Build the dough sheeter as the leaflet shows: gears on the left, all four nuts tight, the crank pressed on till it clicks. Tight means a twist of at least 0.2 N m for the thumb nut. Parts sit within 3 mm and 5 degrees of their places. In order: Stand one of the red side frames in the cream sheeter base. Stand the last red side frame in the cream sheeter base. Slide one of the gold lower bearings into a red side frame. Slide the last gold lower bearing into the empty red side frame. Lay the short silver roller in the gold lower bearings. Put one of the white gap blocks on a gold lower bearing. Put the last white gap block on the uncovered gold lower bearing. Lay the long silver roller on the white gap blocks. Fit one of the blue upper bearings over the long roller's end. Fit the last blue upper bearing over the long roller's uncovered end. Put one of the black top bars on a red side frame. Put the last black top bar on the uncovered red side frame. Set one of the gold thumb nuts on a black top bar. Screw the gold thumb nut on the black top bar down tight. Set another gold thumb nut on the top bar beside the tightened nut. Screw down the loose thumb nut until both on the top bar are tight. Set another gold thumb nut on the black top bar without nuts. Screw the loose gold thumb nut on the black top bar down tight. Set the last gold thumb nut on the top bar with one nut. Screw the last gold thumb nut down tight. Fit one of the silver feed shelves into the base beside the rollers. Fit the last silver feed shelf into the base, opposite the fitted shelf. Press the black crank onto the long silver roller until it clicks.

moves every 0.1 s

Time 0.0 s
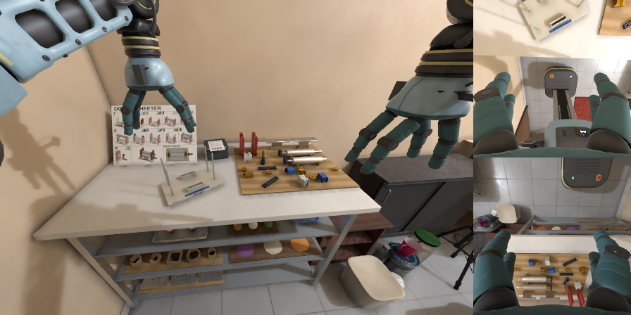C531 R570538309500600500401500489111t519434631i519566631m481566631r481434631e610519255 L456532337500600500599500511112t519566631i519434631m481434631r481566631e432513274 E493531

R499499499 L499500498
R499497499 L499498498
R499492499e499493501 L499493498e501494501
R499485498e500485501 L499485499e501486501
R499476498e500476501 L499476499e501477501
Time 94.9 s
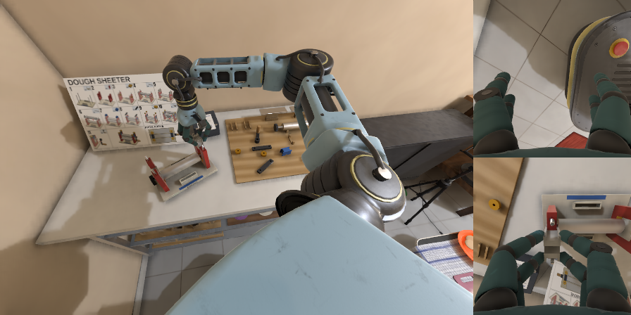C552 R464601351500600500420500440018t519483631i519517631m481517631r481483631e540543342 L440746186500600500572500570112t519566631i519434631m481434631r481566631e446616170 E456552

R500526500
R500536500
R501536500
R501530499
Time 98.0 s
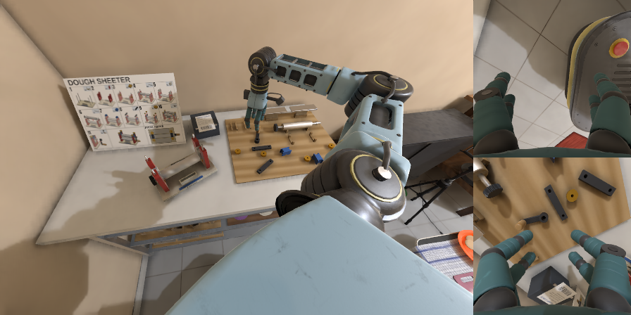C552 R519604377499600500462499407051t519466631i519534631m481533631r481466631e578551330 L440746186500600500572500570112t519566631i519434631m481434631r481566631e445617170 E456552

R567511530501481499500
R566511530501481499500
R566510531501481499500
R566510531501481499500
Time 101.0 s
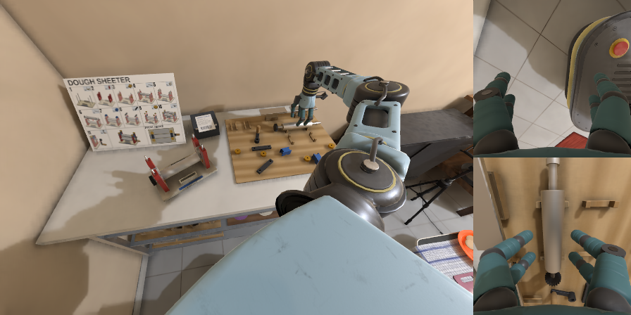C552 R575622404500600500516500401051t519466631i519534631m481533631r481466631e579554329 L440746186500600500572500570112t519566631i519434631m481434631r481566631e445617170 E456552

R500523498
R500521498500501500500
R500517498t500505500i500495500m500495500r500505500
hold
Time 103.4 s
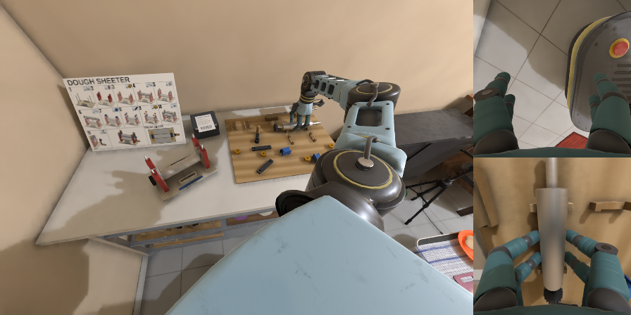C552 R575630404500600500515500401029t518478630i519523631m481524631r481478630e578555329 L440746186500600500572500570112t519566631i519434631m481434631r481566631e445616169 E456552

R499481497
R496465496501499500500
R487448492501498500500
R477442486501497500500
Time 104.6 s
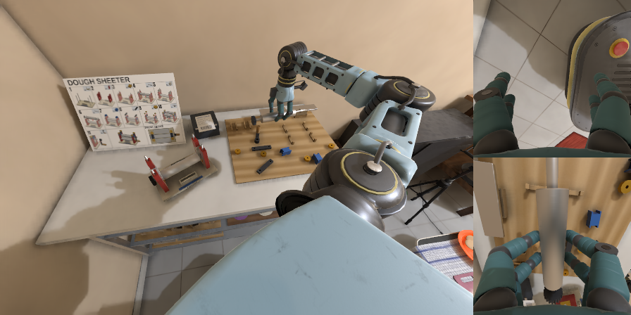C552 R541603386501600501529501404029t518478630i519524631m481524631r481478630e585551324 L440746186500600500572500570112t519566631i519434631m481434631r481566631e445616170 E456552

R432488463499493501500
R432488463499493501500
R432488463499493501500
R433487463499493501500e471496519
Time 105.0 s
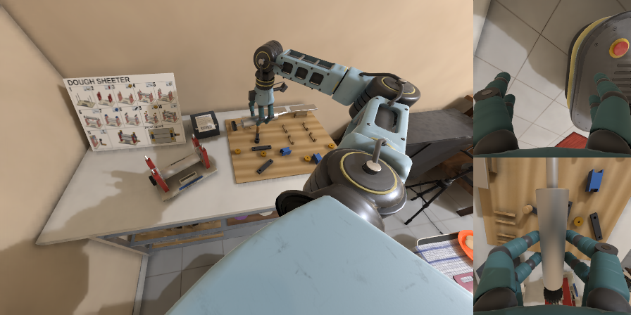C552 R523600377500600501535501406029t518478630i519524631m481524631r481478630e580551328 L440746186500600500572500570112t519566631i519434631m481434631r481566631e445616170 E456552

R433487463499493500500e467493522 Le500500500
R432487463499493501500
R432487463500493500500
R432487462500492501500
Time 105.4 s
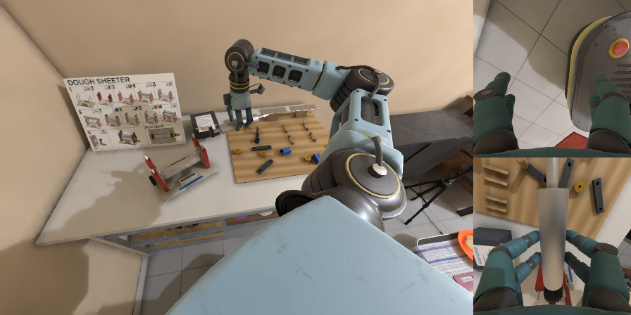C552 R499596365500600501542500409029t518478630i519524631m481524631r481478630e569549335 L440746186500600500572500570112t519566631i519434631m481434631r481566631e445617170 E456552

R433487462500492501500
R433487463499493501500
R433487463499493501500e443489513
R433488463499493500500
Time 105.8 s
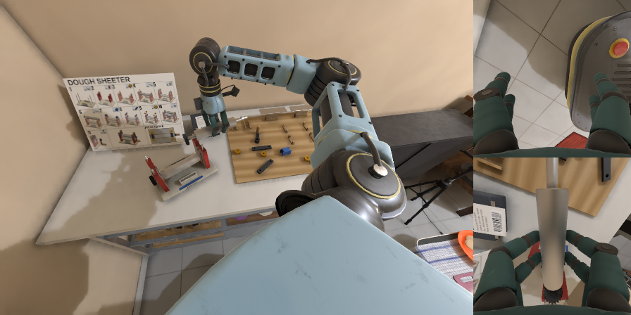C552 R479592354500600501549500413029t518478630i519524631m481524631r481478630e553547341 L440746186500600500572500570112t519566631i519434631m481434631r481566631e445616170 E456552

R433491463500493501500
R434496463500493501500
R438509465500493501500
R445523469500494501500
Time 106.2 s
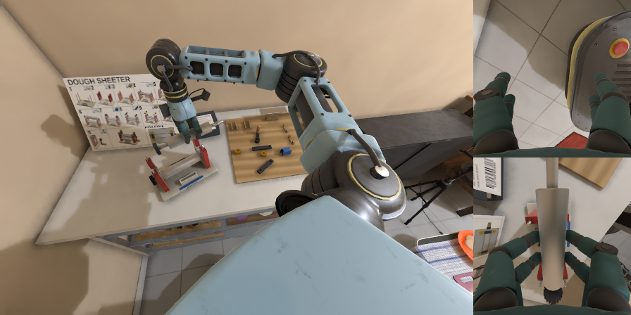C552 R458591344501600501556500417029t518478630i519524631m481524631r481478630e534544342 L440746186500600500572500570112t519566631i519434631m481434631r481566631e446616169 E456552

R459535476500495501500
R472541483
R485538490
R493532494
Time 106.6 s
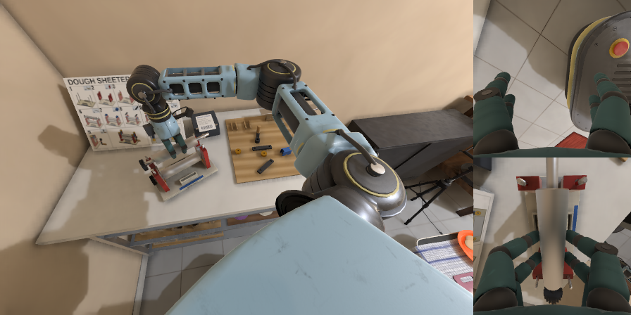C552 R447603338500600501559500419029t518478630i519524631m481524631r481478630e524549341 L440746186500600500572500570112t519566631i519434631m481434631r481566631e446616169 E456552

R498520497
R500510498
hold
hold
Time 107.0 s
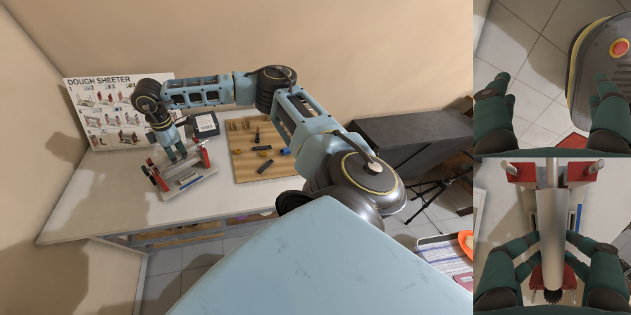C552 R447608337500600501559501420029t518478630i519524631m481524631r481478630e523551341 L440746186500600500572500570112t519566631i519434631m481434631r481566631e446616169 E456552

hold
hold
hold
hold
R501499500t500521491i499463481m499464481r499533483
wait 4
R502499499499500500500
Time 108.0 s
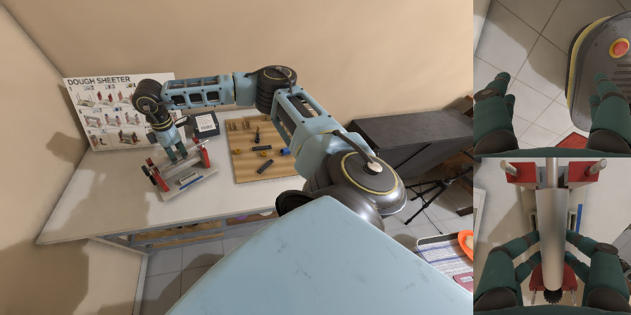C552 R447609338500600501559501420029t518478630i519523631m481523631r481478630e523551341 L440746186500600500572500570112t519566631i519434631m481434631r481566631e446616169 E456552

R502500499
R502501499
R501502499
R501504499
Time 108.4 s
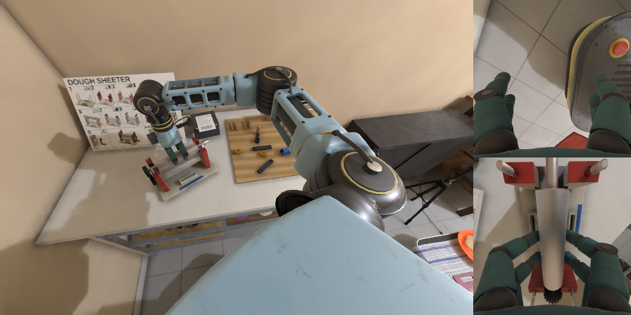C552 R447610338500600500559500420029t518478630i519523631m481523631r481478630e523551341 L440746186500600500572500570112t519566631i519434631m481434631r481566631e446616169 E456552

R501504499
R501505499
R501504499
R501504499
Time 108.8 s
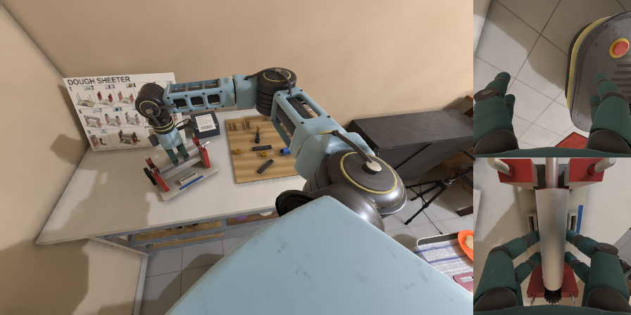C552 R447612338500600500559500420029t518478630i519523631m481523631r481478630e523552341 L440746186500600500572500570112t519566631i519434631m481434631r481566631e446616169 E456552

R501504499
R500504499
R500504499
R500503499
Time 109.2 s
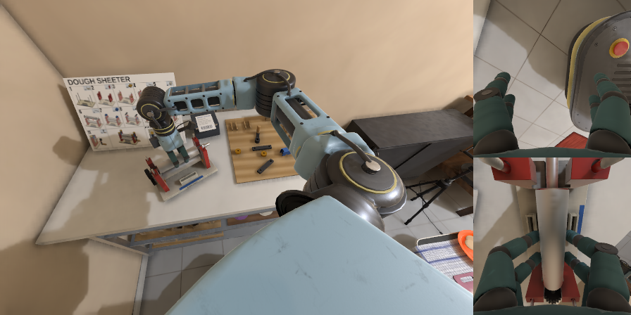C552 R447614337500600500559500420029t518478630i519523631m481523631r481478630e523553341 L440746186500600500572500570112t519566631i519434631m481434631r481566631e446616169 E456552

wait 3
R501500499t500516495i499471488m499472488r499526489
Rt500506498i500490497m500490497r500509497
Rt500499500i500501500m500501500r500499500
R502497499t500497500i500503500m500503500r500497500
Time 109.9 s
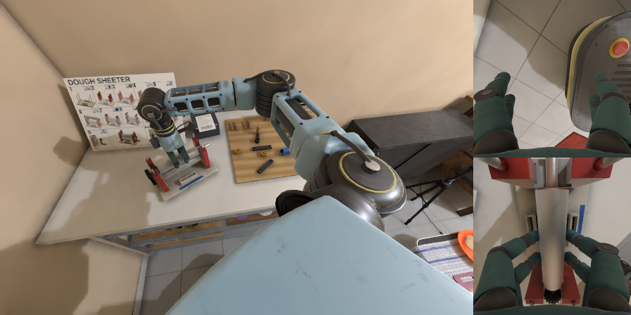C552 R447614338500600500559500420032t518476630i519525631m481525631r481476631e523553341 L440746186500600500572500570112t519566631i519434631m481434631r481566631e446616169 E456552

R504485500t500496500i500505500m500505500r500496500
R509471501t500494500i500506500m500506500r500494500
R523462505500502500500i500504500m500504500r500494500
R539463508500503500500t500497501r500496500
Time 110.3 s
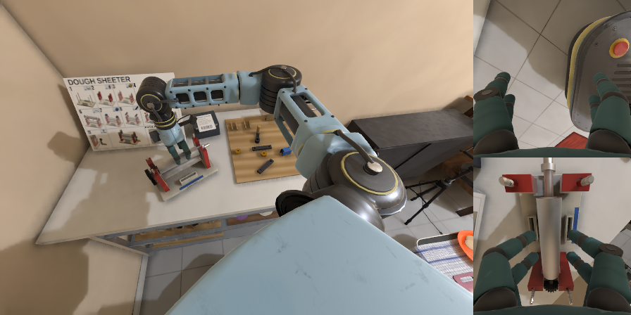C552 R451606338500600500559500419043t518470630i519530631m481530631r481470631e526551342 L440746186500600500572500570112t519566631i519434631m481434631r481566631e446616170 E456552

R554475512500505500500e552490505
R564489514499506500500i500499500r500500501e562494502 Le500500501
R569500515499507499500t500506499i500490499m500490499r500510499
R571506516499507499500t500503500i500497500m500497500r500504500
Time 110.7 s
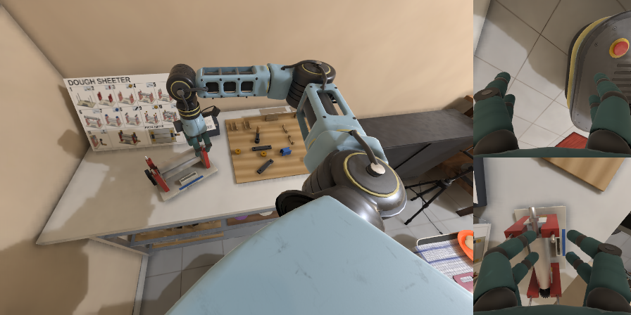C552 R469602343499600500554500416037t518473631i519526631m481526631r481474631e544549342 L440746186500600500572500570112t519566631i519434631m481434631r481566631e446616170 E456552

R571508515500507499500t500509498i500488497m500488497r500512497
R572508515500506499500t500500501i500502501m500502501r500498501
R572509515500506499500i500503501m500503501r500497501
R572509515500506499500
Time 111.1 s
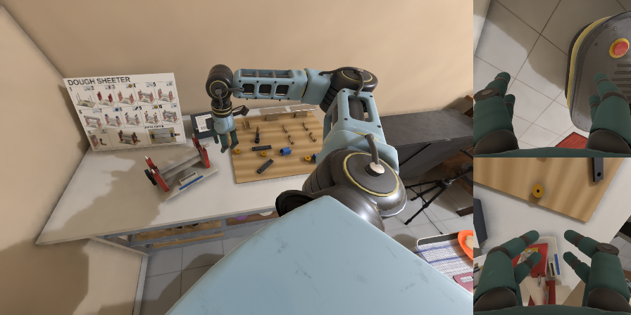C552 R491605348499600500548501412035t518474631i519525631m481526631r481475631e565550337 L440746186500600500572500570112t519566631i519434631m481434631r481566631e445616170 E456552

R572509516500507499500
R572509516500507499500
R572508516500507499500
R572508515500507499500
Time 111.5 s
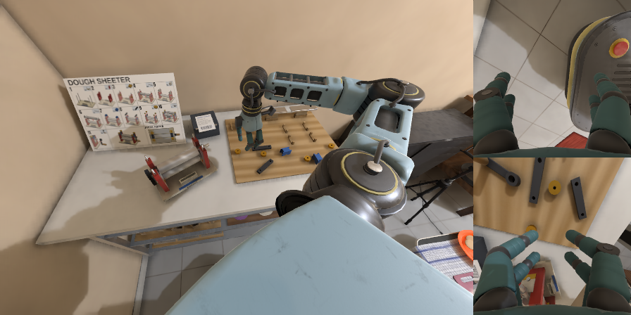C552 R513608353499600500541501409037t518473632i519527631m481527631r481473631e583552326 L440746186500600500572500570112t519566631i519434631m481434631r481566631e445616170 E456552

R571508515500507499500
R571509515500507498500e535502458
R572509515500506498500e529504458
R571510515500506499500e524504461
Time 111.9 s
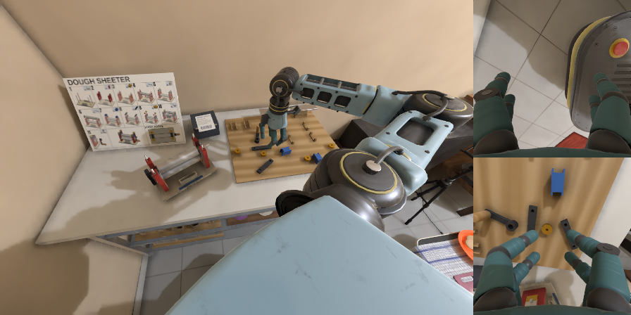C552 R535610358499600500535500406037t518473632i519527631m481527631r481473631e595552313 L440745187500600500572500570112t519566631i519434631m481434631r481566631e445616169 E456552

R565515514500506499500e520503466
R557523512500505499500
R541530509500504499500
R526533505
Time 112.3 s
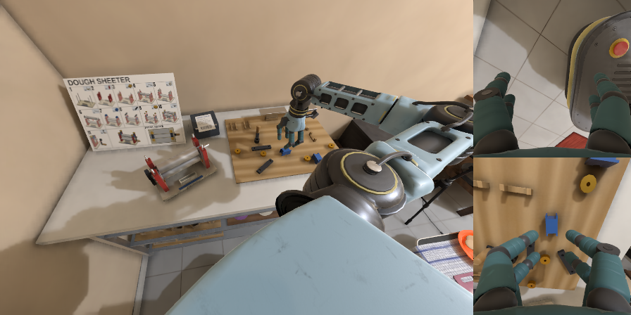C552 R551616362499600499530500405037t518473632i519527631m481527631r481473631e600553304 L440746187500600500572500570112t519566631i519434631m481434631r481566631e445616170 E456552

R513525502
R506515500501501499500
hold
R500501499
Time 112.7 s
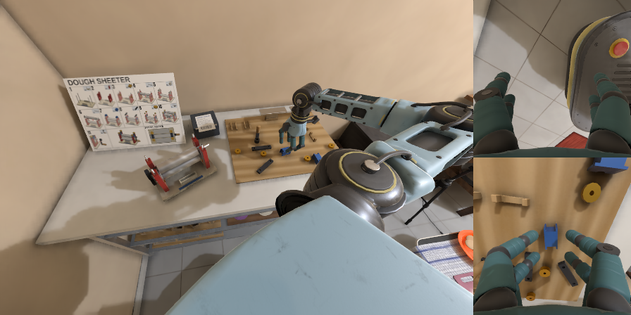C552 R554623363500600500529500404037t518473632i519527631m481527631r481473631e600553303 L440746187500600500572500570112t519566631i519434631m481434631r481566631e445616170 E456552

hold
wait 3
R498499500
hold
hold
